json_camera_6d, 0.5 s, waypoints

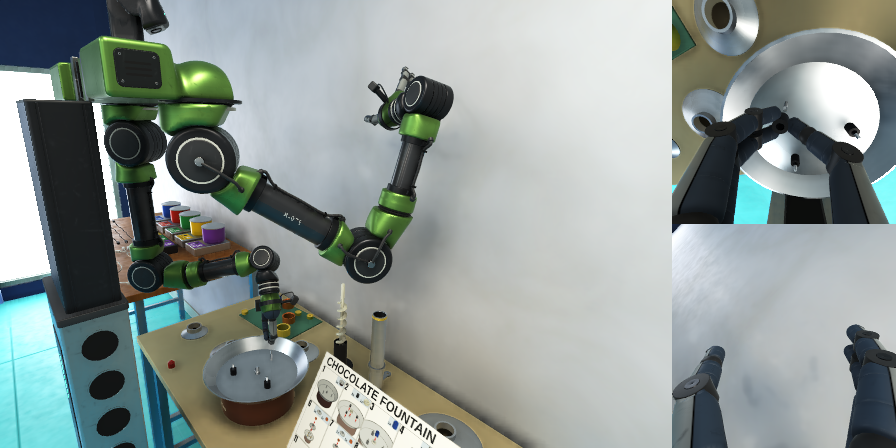R 133 -325 956, -2 -55 84, 65 -65 -41, 126, tips 0 -75 146, 12 74 147, -12 74 147. L -194 339 1113, -4 94 35, 33 34 -88, 6, tips 0 11 145, 12 -12 146, -12 -12 146. Base. Camera 810, 2 -96 -28
{"right": {"position": [0.133, -0.325, 0.956], "rotation": [-0.764, -0.532, -0.366, 0.645, -0.646, -0.408], "gripper": 0.126, "thumb": [0.000, -0.075, 0.146], "index": [0.012, 0.074, 0.147], "middle": [-0.012, 0.074, 0.147]}, "left": {"position": [-0.194, 0.339, 1.113], "rotation": [0.944, -0.079, 0.320, 0.327, 0.338, -0.882], "gripper": 0.006, "thumb": [0.000, 0.011, 0.145], "index": [0.012, -0.012, 0.146], "middle": [-0.012, -0.012, 0.146]}, "base": [0.000, 0.000, 0.000]}

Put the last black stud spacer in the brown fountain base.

{"right": {"position": [0.133, -0.325, 0.958], "rotation": [-0.764, -0.531, -0.366, 0.645, -0.647, -0.408], "gripper": 0.126, "thumb": [0.000, -0.075, 0.146], "index": [0.012, 0.074, 0.147], "middle": [-0.012, 0.074, 0.147]}, "left": {"position": [-0.192, 0.348, 1.113], "rotation": [0.944, -0.081, 0.320, 0.328, 0.333, -0.884], "gripper": 0.000, "thumb": [0.000, 0.004, 0.143], "index": [0.012, -0.003, 0.143], "middle": [-0.012, -0.005, 0.143]}, "base": [0.000, 0.000, 0.000]}
